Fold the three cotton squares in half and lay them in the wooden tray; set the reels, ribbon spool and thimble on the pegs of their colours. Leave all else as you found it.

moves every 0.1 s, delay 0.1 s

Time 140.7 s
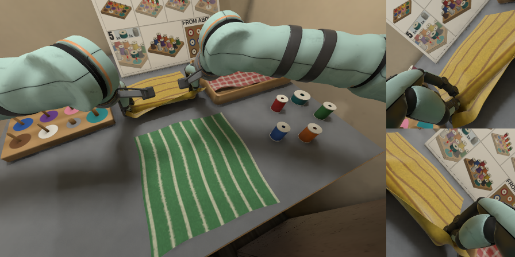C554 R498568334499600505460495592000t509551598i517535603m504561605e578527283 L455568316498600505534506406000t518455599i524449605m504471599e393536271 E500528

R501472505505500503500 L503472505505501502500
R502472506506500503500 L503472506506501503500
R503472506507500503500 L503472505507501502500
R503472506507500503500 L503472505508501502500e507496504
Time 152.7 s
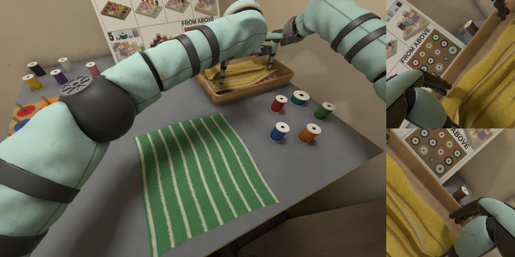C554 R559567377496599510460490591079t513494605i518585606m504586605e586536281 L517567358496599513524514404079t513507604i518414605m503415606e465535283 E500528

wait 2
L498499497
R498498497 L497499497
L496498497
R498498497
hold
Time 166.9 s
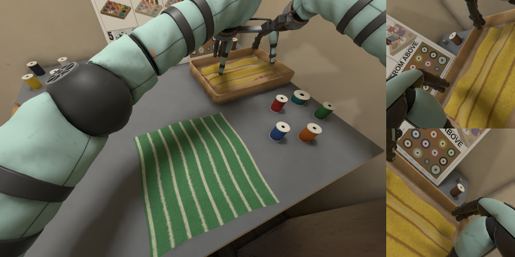C554 R555559371500600500476500597081t508489603i518591603m503593605e586529280 L519559356500600500502500400081t507511602i518408603m503408604e466531282 E500528

hold
hold
L498498497
hold
R498496494t505505502i500490502m500492500 L495497493t506495502i500507502m500508501
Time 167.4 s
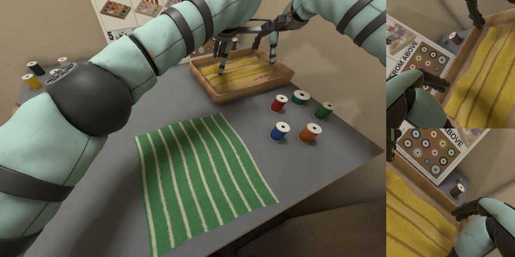C554 R555559371500600500476500597081t508489603i518591603m503593605e586529280 L519559356500600500502500400081t507511602i518408603m503408604e465531282 E500528

R496492488 L491493484500499500500
R492488481500499500500 L485489475500498500500i500506502
R489485473499498501500t501504501m500499501 L479487466499497500500t501495501i500505500m500505500e463502508
R487485469499497501500t501511502i500493501m500497501 L477487462499497500500t500493502i500504501m500501500e462498506
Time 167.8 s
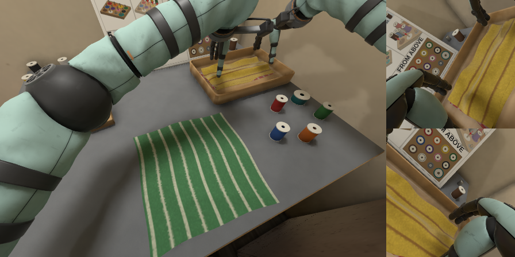C554 R553556365500600500476500597077t512494604i518582605m503585605e590528277 L514556349500600500504500400079t513507604i518415606m503415605e456533285 E500528

R486486468500497500500t500502500i500499500m500497500e514491489 L477488462499497500500t500481502i500511501m500505500
R484489468500497500500t500505501i500496501 L477490463499497500500t500499500i500501500m500501500
R483491467499497500500t500517501i500489501m500494500 L476492463499496500500t501488501i500508501m500506500
R481495466t500499500i500501500m500499500 L475495464498496500500t500509498i500495499m500499500
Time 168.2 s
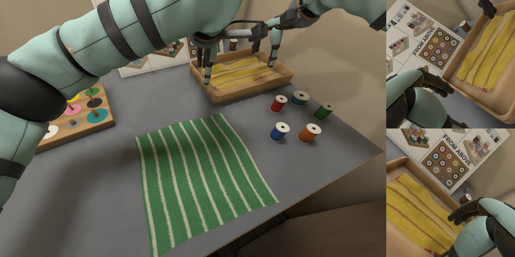C554 R547551352500600501472499596067t513500606i518577606m503582605e598524272 L504553333501600501509501400063t513496606i517423606m504419605e439531287 E500528

R479498466499498500500t500507500i500496500m500496500 L475497465498497500500t500498500i500502500m500503500
R477500464t500490498i500509499m500502500 L475499464498497501500t500508498i500494499m500498500
R474501461499498501500 L474501463498497501500
R471503460 L473503462499497500500e473491491
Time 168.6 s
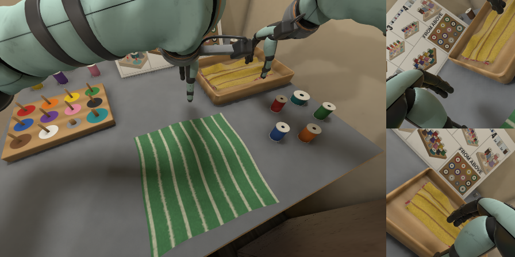C554 R538551336500600501469499595063t513503606i518577606m503580605e602522268 L494553317500600501514501401065t513499605i518421606m504420605e425525284 E500528

R470506460499498500500t500496499 L473504463499497500500e472493490
R470508461 L473506466498497501500e475492489
R472509463499498500500 L475508468498496501500
R475511467 L478509471499496500500
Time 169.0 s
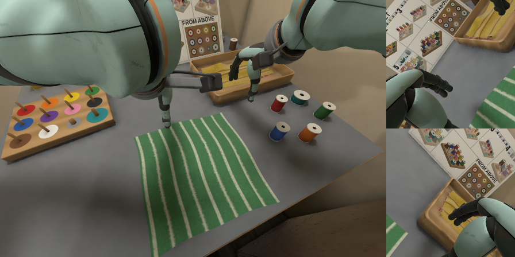C554 R524555318500600500467500594071t512497604i518581606m503581605e602519268 L481556301501600501519500402071t513502604i518419606m504419605e411518278 E500528

R479514473 L482511476499497500500
R483517480499499500500 L486516482499498501500
R489522486 L489522488499498501500
R493523491 L493522492499498500500
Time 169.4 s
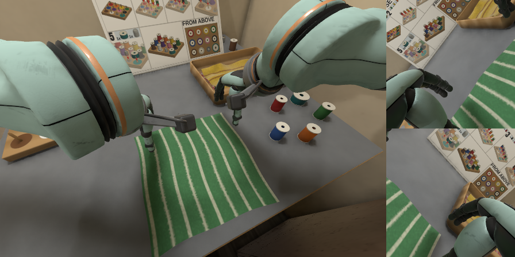C554 R517564309500600500466500594071t512497604i518581606m503581605e598520271 L474564293500600500522500403071t513502604i518419606m504419605e405519275 E500528

R496519494 L496519494e497516503
R498513495 L498512496e499514503
L499504498e500509502
hold
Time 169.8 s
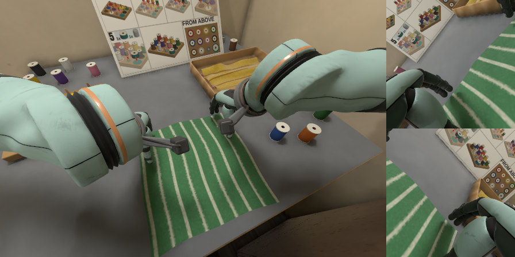C554 R515570307500600499466501594071t512497604i518581606m503581605e598523272 L473570291500600500523500403071t513502604i518419606m504419605e404523276 E500528

hold
hold
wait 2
R500499501 L502499500
hold
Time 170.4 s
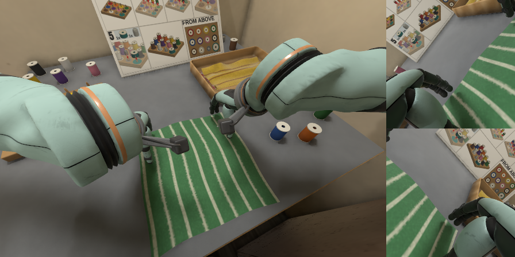C554 R515570307500600499466501594071t512497604i518581606m503581605e598523272 L473570291500600500523500403071t513502604i518419606m504419605e404523276 E500528

hold
L500498499
hold
R500499499
R500502499501499500500 L500501499
R500506499 L500505499501500501500
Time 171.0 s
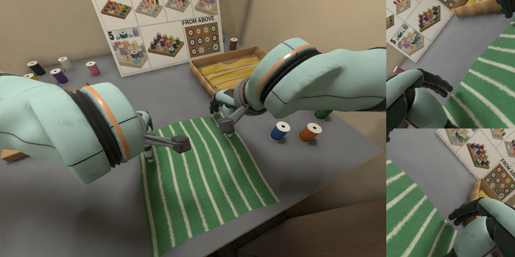C554 R515570307500600499465501594071t512497604i518581606m503581605e598523272 L473570292500600500523500403071t513502604i518419606m504419605e405523276 E500528

R500508499501500500500 L500508499502500501500
R500509499502500501500 L500508500
R500507499 L500506500501499500500
R500503499 L500503499
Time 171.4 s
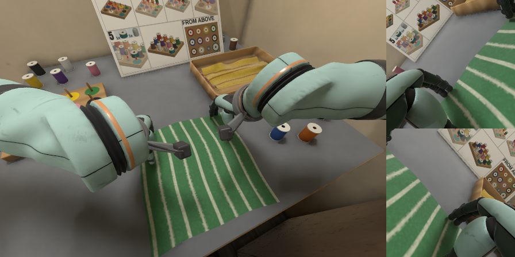C554 R515574307499600502465498594072t512497604i518581606m503581605e598526273 L473574292500600501524502403071t513502604i518419606m504419605e405525277 E500528

R500503499 L500501498
L500502499
Lt500501500
Rt501500500
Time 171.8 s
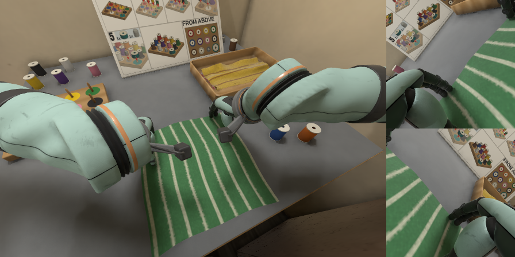C554 R515575308499600502465498594072t512497604i518581606m503582605e598527273 L473575292500600502524502403070t513502604i518419606m504419605e405526278 E500528

R501502499 Lt500502500
hold
Rm500499500 Lm500499500
L500501499
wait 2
Rt501505500i500497499m500495500 Lt500497500i500502500m500504500
Rt500506500 Lt500496500i500503500m500505500
Ri500496500 Lt500495500i500503500
Rt500508500i500494500m500494500 Lt500494500i500503499m500505500
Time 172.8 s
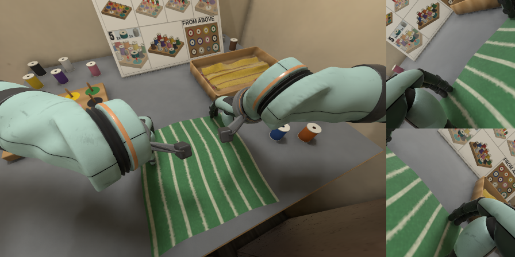C554 R516574308499600501465499594068t512498604i518578605m503580605e598527273 L473574292500600502524502403068t513502604i517421606m503421605e405526278 E500528

Ri500493500 Lt500494500i500503499m500505500
Rt500502500m500494500 Lt500493500i500504499m500505500
Ri500494500 Lt500497500i500506500m500505500
Ri500494500m500495500 Li500506500m500505500
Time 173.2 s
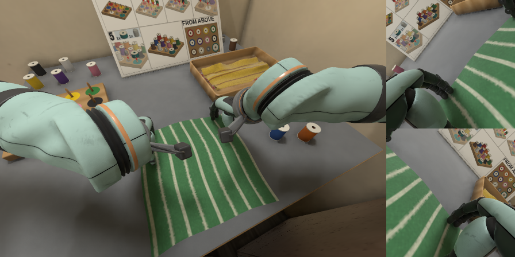C554 R516574308499600501465499594062t513500604i518572605m504577605e598527273 L473574292500600502524502403063t512500604i517425605m503424605e405526278 E500528

Ri500494500m500495500 L500502500i500507500m500505500
Rm500495500 Li500506500m500505500
Ri500495500m500495500 Li500505500m500505500
Ri500495500m500495500 L499501499i500505500m500505500
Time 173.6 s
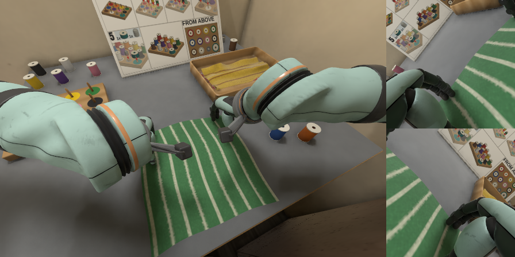C554 R516574308499600501465498594059t512499604i518568605m504572605e598527273 L473574292500600502524502403058t512501604i517434605m503427605e405526278 E500528

Li500504500
Ri500495500m500495500 Li500504500m500505500
L500502500i500504500m500505500
Ri500499500m500496500 Li500504500
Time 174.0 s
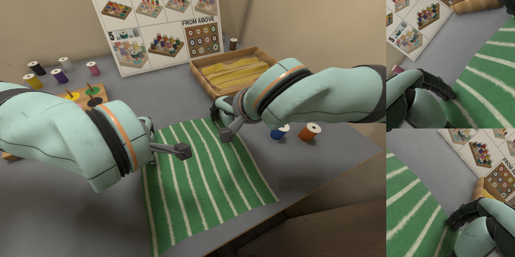C554 R516574308499600502465498594057t513498604i518568605m504568605e598527273 L473574292500600502524502403054t513500604i517438605m503428605e405525278 E500528

Rm500496500 Li500504500m500505500
Rm500496501 L500501499i500504500m500501500
Rm500496500 Li500504500
Ri500499500m500495500 Li500504500
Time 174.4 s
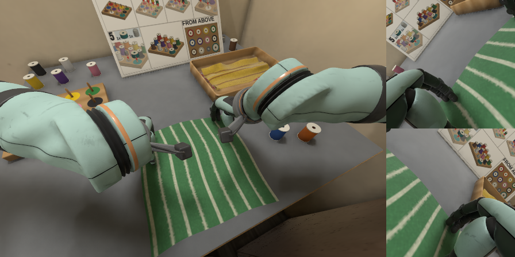C554 R516574308499600502465498594054t513499604i518568605m504563605e598527273 L473574292500600502524502403051t512500604i517443605m503429605e406525278 E500528

L500502500i500504500
Rt500512501i500494500m500497500 Li500505500
Rt501529499i500484498m500492498
Rt503543492i499476493m500487495 L500502499t501487500i500507498m500504499
Rt504546489i499478492m500486495 Lt502471498i500516494m500510499
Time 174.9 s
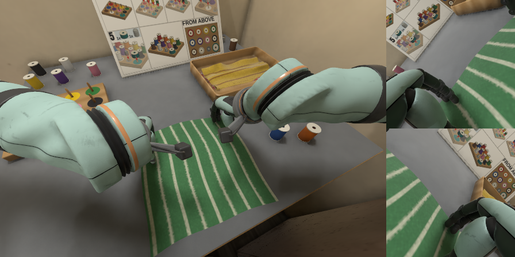C554 R516574307499600501465498593041t512504605i518557604m504558604e598527273 L473574293500600503524503403049t512499604i517445606m503430605e405526278 E500528

Rt504540486i499483493m500487497 Lt503457491i499525489m500515497
R499500501t499485504i501513506m500502504 Lt504456488i499520490m500513497
R499498499500500500500t499488506i501508506m500504505 L499500500500500500500t504463486i499515493m501513497
R500498498t499492505i502506505m500502504 L500497498t503477489i498514495m501511498
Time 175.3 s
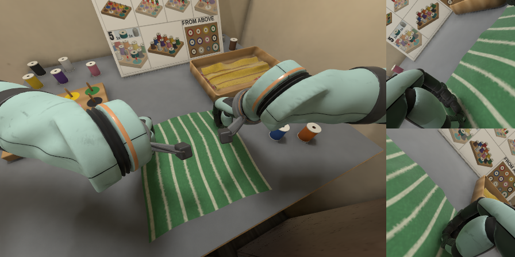C554 R515575308499600501465498594002t513532601i516547602m504548603e598527273 L473575292500600501524501403002t512469601i517464599m503445602e405525277 E500528

Ri501501502m500498502 Lt505479489i498517493m500509498
Rt500501502i501498501m500496501 Lt507481490i498517491m500507498
Rt500503501i500496500m500495500 Lt506485492i497514491m500508498
Rt500504500i500495500m500501500 Lt506489496i499507496m500506500
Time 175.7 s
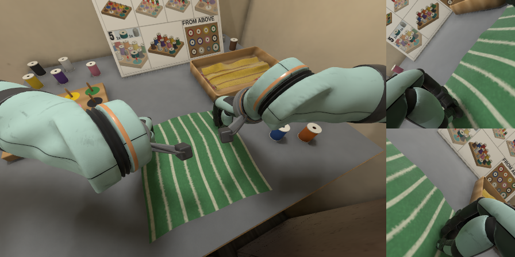C554 R516574308499600502465498594006t513530605i518548605m503548606e599526273 L474574292500600501524501403000t510460597i516471599m504453601e406525278 E500528

Rt500506500i500495500 Lt504494498i501502499m500504500
R500501500t500495500i500506500m500506500 L500497500t504496499i501498501m500501500
R500497501499500499500t500487499i500514500m500510500 L500493500t502511505i503480508m500486504
R499494501t500479499i500517500m500514500 L499491500t499535506i504462508m500470504
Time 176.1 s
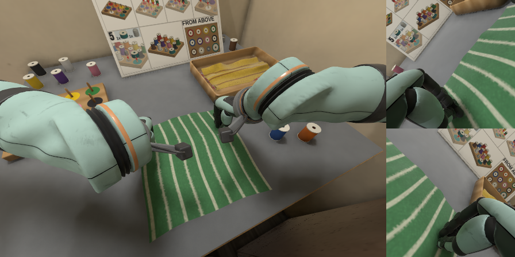C554 R516574307499600501465498594003t513532605i518545606m504549605e598526273 L473574292500600501524501403000t509461599i516469600m503455603e406525278 E500528

R499492500499500500500t500478499i500519500m500516500 L499492500499501500500t499543504i504453504m500467502
R498494501t500482500i500519500m500517500 L500494501t501534500i500468500
R497497503t500484500i500519500m500518500 L499497503t503518499i498478497m500486498
R496499505t500485501i500517500m500517500 L499499506
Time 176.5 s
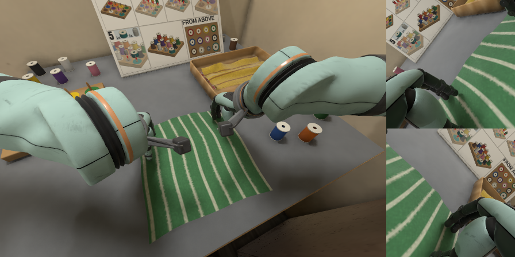C554 R515572308500600500465500594046t513509604i518567606m503568606e598525273 L473571292500600500523500403061t509499605i521427608m503422606e405523277 E500528

R495500507 L499500508
R496500506500500499500 L499500507t501500500m500499500
Li499496499
Lt501500500
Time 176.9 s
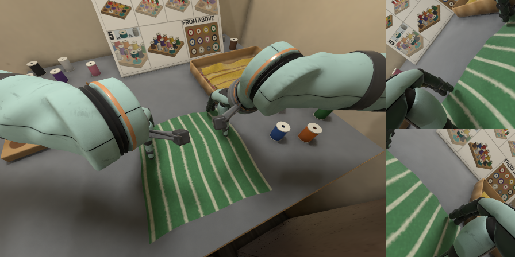C554 R514572311500600499465501594077t513495605i518585606m503584606e595525274 L473571296500600500523500403076t512506604i519419607m503415605e404525276 E500528

Li499497499
L500499499
hold
hold
R499499499
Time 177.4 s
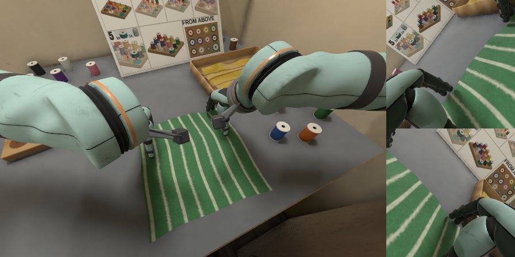C554 R513572311501600499465501594078t513494604i518584606m503584606e595525274 L473571296500600500523500403076t512506604i517418606m503415605e404525276 E500528

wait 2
R500499499
R500501499 L500502499
R500504499 L500506499
R500505499 L500506499
